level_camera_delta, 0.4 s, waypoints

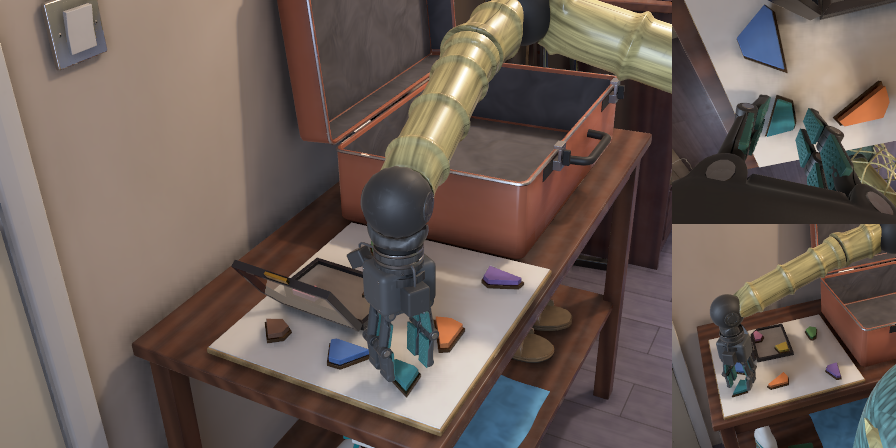R 41 698 891, -1 100 0, 89 1 46, 47. Camera 748, -3 48 87, 100 7 0

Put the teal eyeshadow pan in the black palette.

R500511500500499500500
